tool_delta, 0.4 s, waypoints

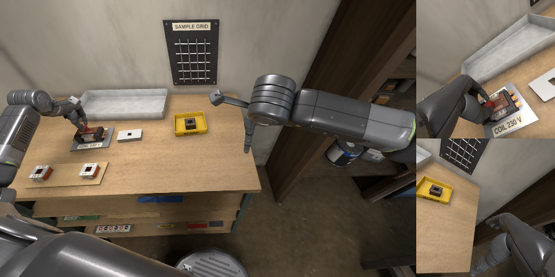R 125 371 344, 0 100 0, 30 0 95, 96, tips 15 -12 123, 21 106 124, 4 106 125, -13 107 122, -28 104 102. L -526 496 519, 0 100 0, 17 0 -99, 8, tips 15 -29 124, 16 -59 126, 7 -45 63, -10 -43 56, -22 -42 51. Base. Camera 591, 0 75 66, 100 0 0

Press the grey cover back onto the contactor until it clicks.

R499500500 L567505469500500500532t500524500i499474500m500501509r500502508l501502505 B500500500
